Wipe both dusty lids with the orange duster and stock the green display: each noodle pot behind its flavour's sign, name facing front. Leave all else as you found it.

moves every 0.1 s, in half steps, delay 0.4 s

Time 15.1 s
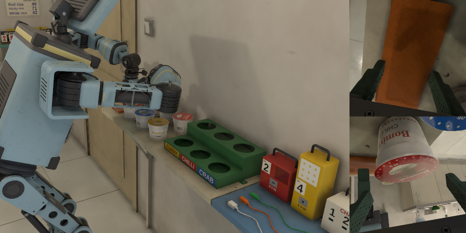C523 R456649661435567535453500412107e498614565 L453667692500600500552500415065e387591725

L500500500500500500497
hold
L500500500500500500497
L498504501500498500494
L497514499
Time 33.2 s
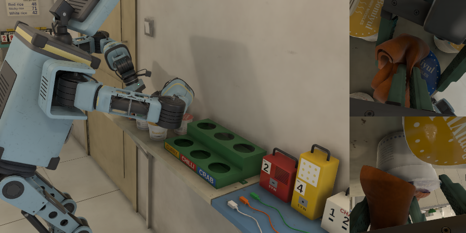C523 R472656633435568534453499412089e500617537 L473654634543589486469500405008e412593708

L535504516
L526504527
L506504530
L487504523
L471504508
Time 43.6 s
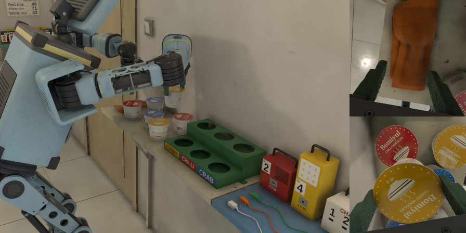C523 R506629627500600500425500434088e499583552 L446653695503600501553499415060e379592729

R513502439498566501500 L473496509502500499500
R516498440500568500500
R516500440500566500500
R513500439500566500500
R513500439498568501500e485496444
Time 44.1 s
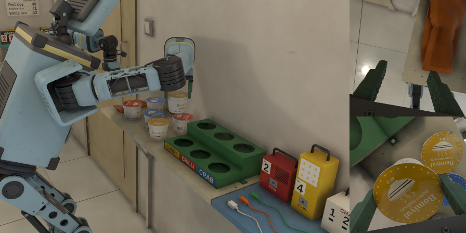C523 R509629610500600500400500491088e499583536 L429647701509599505553499415060e356591733

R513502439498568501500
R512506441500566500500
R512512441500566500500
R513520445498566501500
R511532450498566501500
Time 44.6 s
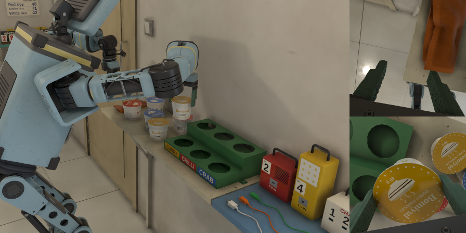C523 R513629593500600500415500553088e496583520 L428647701509599506553500415060e355591733

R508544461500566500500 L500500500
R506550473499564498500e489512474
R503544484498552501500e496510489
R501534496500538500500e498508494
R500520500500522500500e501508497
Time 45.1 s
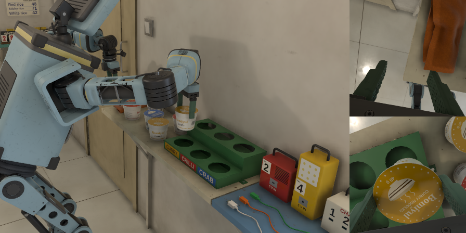C523 R516635579500600500462500592088e492587507 L428647701509599505553500415060e355591733

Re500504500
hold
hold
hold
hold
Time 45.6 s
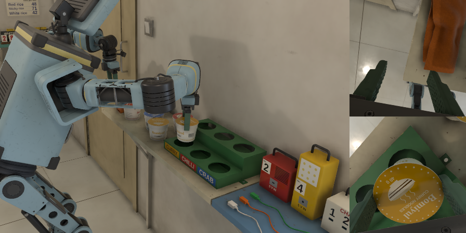C523 R517644576500600500498500600088e491590503 L428646701509599506553500415060e355590733

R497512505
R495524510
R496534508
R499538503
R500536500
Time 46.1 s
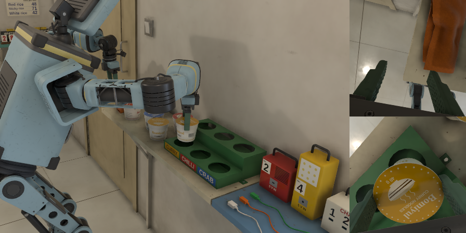C523 R517644576500600500498500600088e491590503 L428647701509599505553500415060e355590733

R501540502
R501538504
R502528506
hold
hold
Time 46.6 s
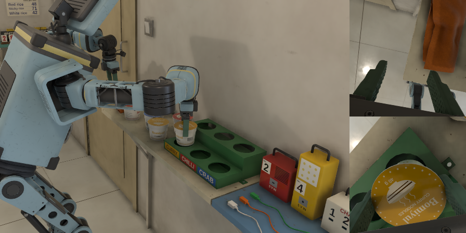C523 R516652577500600499498501600089e492592504 L428647701509599506553500415060e355590733

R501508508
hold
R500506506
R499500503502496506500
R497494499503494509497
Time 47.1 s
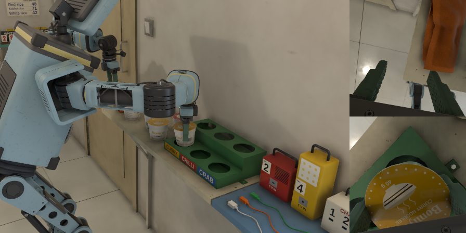C523 R516656576500600499498501600088e492594504 L428647701509599506553500415060e355591733

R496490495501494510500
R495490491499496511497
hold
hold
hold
